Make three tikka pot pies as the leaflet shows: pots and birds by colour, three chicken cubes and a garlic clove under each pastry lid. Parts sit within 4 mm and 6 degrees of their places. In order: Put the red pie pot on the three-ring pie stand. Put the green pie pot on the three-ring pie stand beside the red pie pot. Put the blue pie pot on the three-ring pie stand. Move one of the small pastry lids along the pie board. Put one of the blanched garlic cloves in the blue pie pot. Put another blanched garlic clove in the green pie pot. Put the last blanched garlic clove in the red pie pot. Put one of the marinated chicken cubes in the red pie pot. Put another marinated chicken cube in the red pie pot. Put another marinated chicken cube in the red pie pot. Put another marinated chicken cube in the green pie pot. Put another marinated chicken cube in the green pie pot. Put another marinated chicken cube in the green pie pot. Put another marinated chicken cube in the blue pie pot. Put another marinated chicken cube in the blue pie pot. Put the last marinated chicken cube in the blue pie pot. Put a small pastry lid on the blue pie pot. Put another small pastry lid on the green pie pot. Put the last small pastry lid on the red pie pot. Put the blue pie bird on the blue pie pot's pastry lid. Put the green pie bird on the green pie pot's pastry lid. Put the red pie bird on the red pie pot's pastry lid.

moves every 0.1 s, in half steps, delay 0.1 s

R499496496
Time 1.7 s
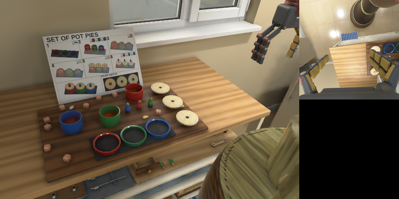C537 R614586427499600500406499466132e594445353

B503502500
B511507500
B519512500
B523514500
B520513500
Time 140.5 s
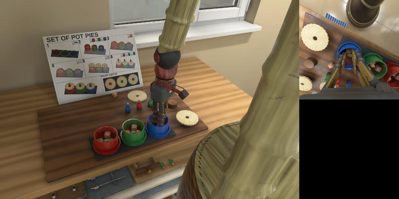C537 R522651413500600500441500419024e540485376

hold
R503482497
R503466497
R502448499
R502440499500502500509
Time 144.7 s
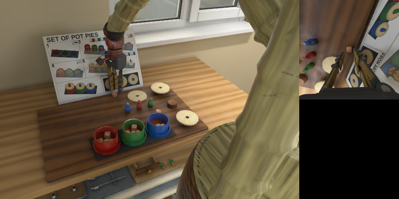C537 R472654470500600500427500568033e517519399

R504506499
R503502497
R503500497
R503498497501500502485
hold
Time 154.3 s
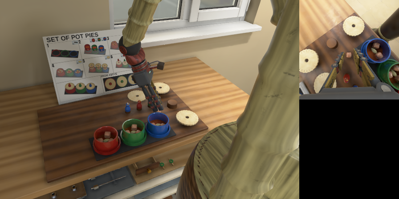C537 R520649438543590492482500402034e523502390

hold
hold
hold
R506500500500504500500
R511506501500508500500
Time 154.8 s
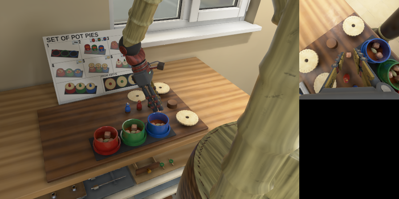C537 R520650438543590492482500402034e524503389

R508512500
R504514499
R501514498
R501512498
hold
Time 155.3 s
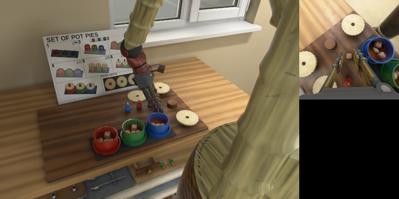C537 R521653439543590490479500402034e524506391

R504502499
R504500499501500502484
hold
R502496499
hold
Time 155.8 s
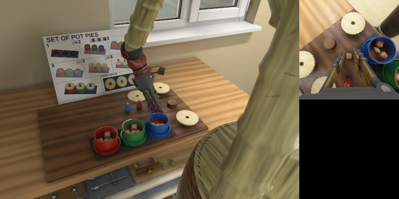C537 R521655439543590491479500402034e524507391

hold
hold
hold
hold
R503496497500500500497
hold
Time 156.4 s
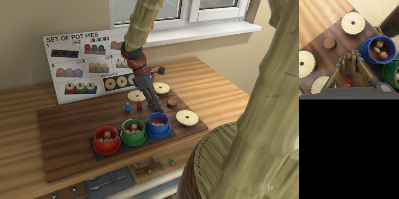C537 R521655439543590491479500402020e524507391

hold
R502498499
hold
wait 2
R502480499
R503460497501504502500
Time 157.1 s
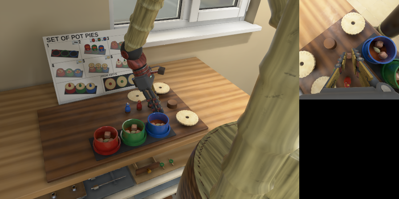C537 R521655439543590491479500402020e524507391

R503436489502518506500
R503422476503534510500
R500422466507554515500
R502434458510570520500
R500448452515580521500
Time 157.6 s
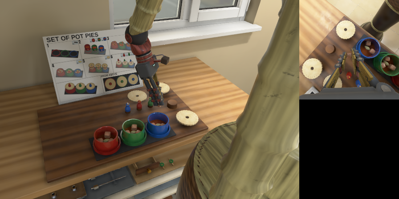C537 R521640435534593485457501410020e530493387

R500460452517584520500
R499476450520584517500
R500490452521584514500
R500504452522582510500
R500514458521574508500
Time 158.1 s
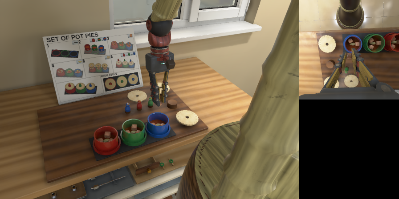C537 R520631422506599488407501464020e542477375

R501522468516554504500
R502522480511534501500
R502512491504518501500
R503502495
hold
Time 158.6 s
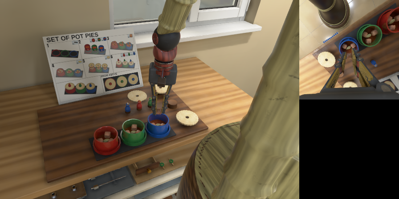C537 R520637415500600500400500508020e542475370

hold
hold
hold
hold
R502504501
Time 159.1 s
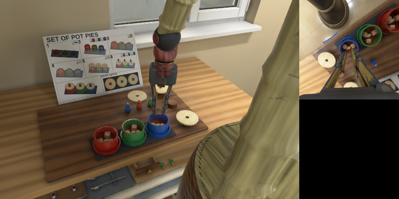C537 R520637415500600500400500508020e543475370

R503512503
R504520501
R504526499
R503530497
R501530498
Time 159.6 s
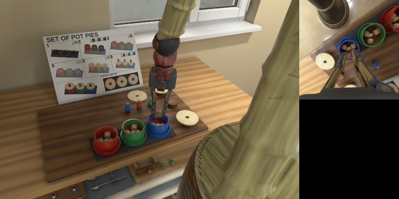C537 R520642416500600499400500508020e542478372

R501526498
R504522499
R504512499
R502504499502498499504
hold
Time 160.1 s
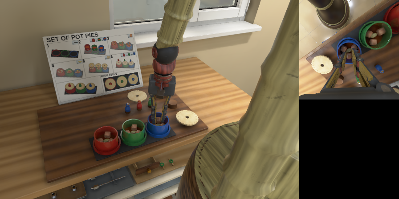C537 R520648416500600500400500508020e540484376

hold
hold
hold
hold
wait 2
R504482499
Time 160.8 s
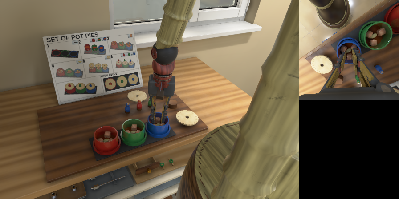C537 R520648416501600500400501507024e540484376

R504464499501500502540
R504440499501500502540
R508428500500502500540
R527434506500502500540
R552452513498500501540
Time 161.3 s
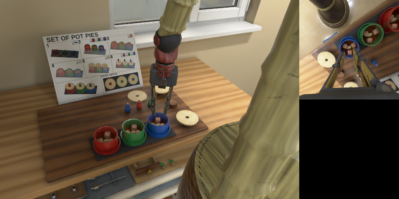C537 R521636416500600501400500508033e543476370

R580480524498500499540
R599504531499500498540
R604532531499500498540
R595552530500500500540
R570566518499500498536
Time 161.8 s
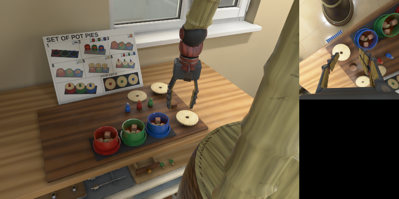C537 R543637424499600500400499508077e555474373

R543566510
R519552501
R506532498
R499512498
R499502498
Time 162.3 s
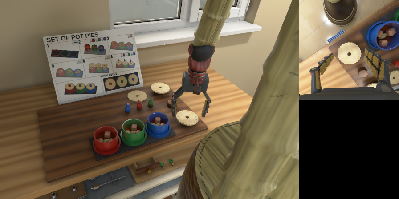C537 R551650426500600499400500508109e559485383

hold
hold
R501498498
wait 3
R500500500
R501506502
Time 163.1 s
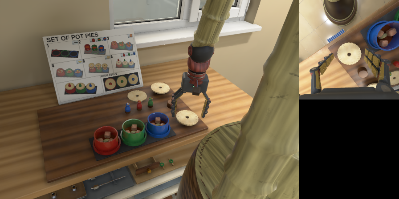C537 R551651426500600500400500508109e559485383

R501514502
R502518499
R502512499
hold
hold
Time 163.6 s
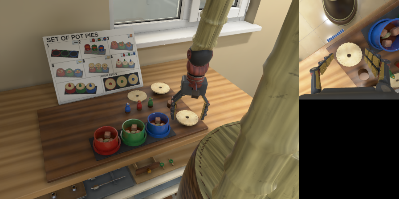C537 R551654427500600500400500508109e558489386

R501498498501500502470
Re499510490
Re498510488
hold
hold
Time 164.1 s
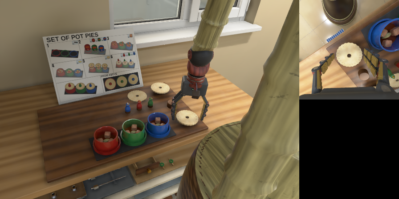C537 R551655427500600500400500508100e559489384

R499496498
hold
hold
hold
hold
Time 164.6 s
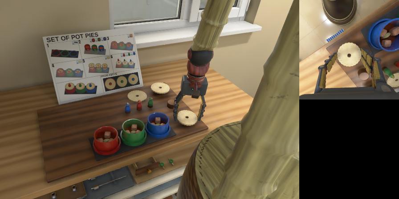C537 R551654427500600500400500508083e559489384

hold
hold
R501486498
R501470498
R497446497
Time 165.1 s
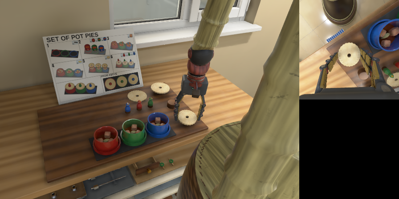C537 R551653427499600500400499508079e559489384

R488428493
R466426483
R443438471499500498500
R420460464
R405480462
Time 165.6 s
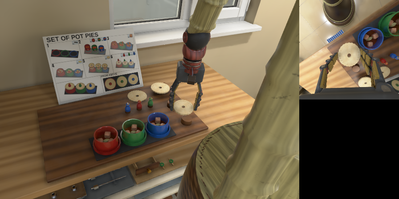C537 R542637423500600501400500508079e556476374

R406504459
R416518463
R439524470
R463520482
R484512490
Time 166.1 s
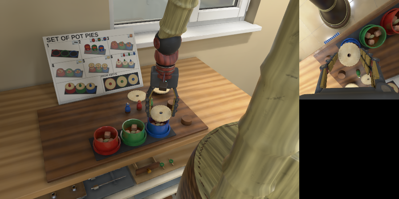C537 R521640414502600500400502507079e543477370

hold
hold
R504496499501500502500
hold
hold
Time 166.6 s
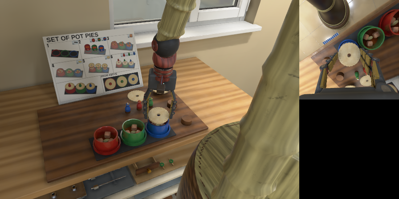C537 R520641413500600500400500508079e541478370

hold
R502504501
R502512501
R502516501
R502514499
R504508499
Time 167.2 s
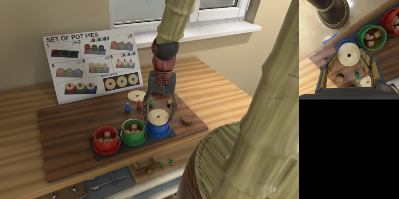C537 R519644414500600500400500507079e541480372

R503504497500500500522
hold
hold
hold
hold
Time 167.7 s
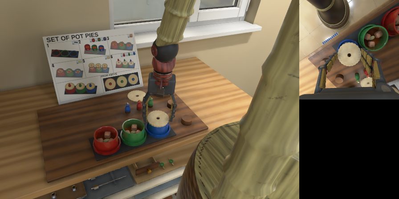C537 R520645413500600500400500507088e540481372

hold
hold
hold
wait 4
R504482499
R504468499500500500507
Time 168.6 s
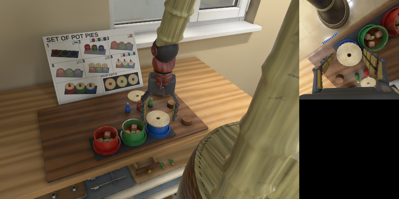C537 R520645413500600500400500508101e540481372

R502462508
R504466522
R506476555500504500500
R509486585500508500500
R511494605500508500500
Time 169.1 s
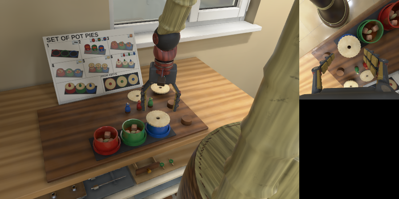C537 R520638421500600500400500509107e543477372

R514498615500508500500
R513498617500510500500
R512502615502510499500
R512512615502508501500
R512524615502508501500
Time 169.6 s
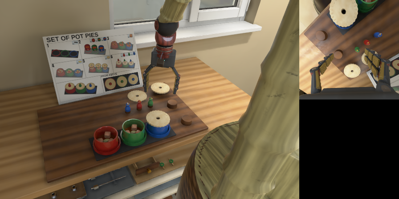C537 R522639452500600499402501517108e545487387

R511538614502510499500
R510548603504508499500
R508542575504506501500
R506528546
R504510520
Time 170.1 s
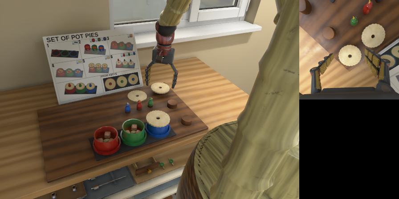C537 R524650479500600499403500524108e546507403

hold
hold
hold
hold
hold
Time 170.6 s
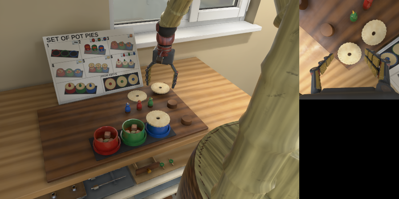C537 R524651480500600500403500524108e546509404

hold
hold
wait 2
R501500502500502500500
R501506504
R501512502
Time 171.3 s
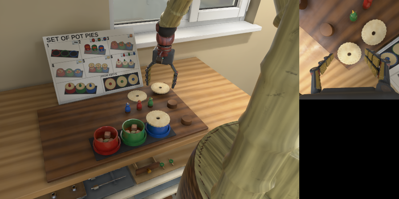C537 R524651480500600500403500525108e546510405

R501516498
R501510498
R503504497
hold
hold
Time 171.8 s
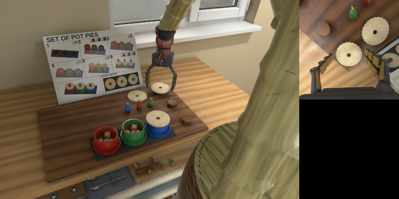C537 R524654481500600500403500525108e545513406

R501496498500500500470
hold
hold
hold
hold
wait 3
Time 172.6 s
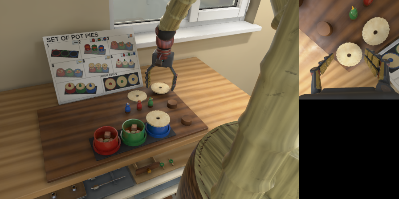C537 R524654481500600500403500525106e545513406

hold
hold
hold
hold
hold
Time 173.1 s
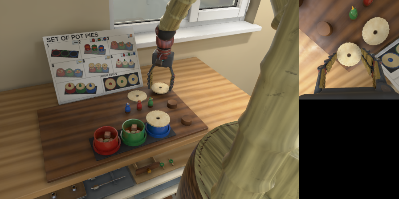C537 R524654481500600500403500525085e545513406

hold
hold
hold
R500484492
R497464482
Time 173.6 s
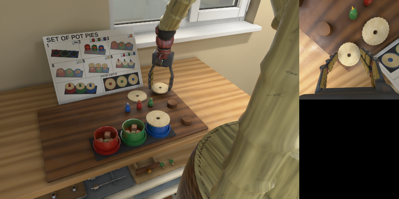C537 R524654481500600500403500525079e545513406

R486436460e493452471
R475420432e487434452
R465420404
R460430389
R459448385
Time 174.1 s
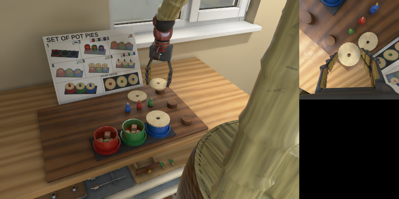C537 R520639467500600501403500525079e544496394

R459462387
R459476387
R459486387
R459492385
R461498384
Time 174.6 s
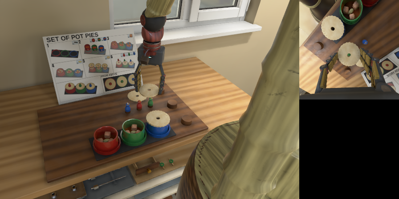C537 R509631437500600501403500525079e539480376

R461506384
R462516388
R466530402
R472538423499498502500
R484536453
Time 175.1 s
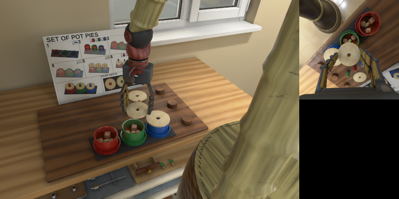C537 R498634408501600501403501525079e532476363

R493528477
hold
R503502497
hold
hold
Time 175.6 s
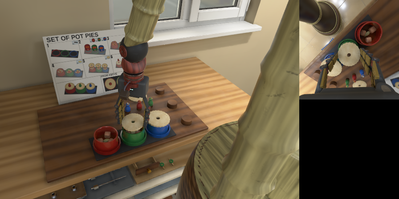C537 R496641402500600501403500524079e529479363

hold
hold
hold
R504504499
R504510499
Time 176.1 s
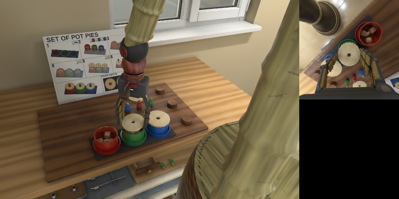C537 R496641402500600500403500524079e529479363

R504516499
R502514499
R502508499
R502502499500500500522
hold
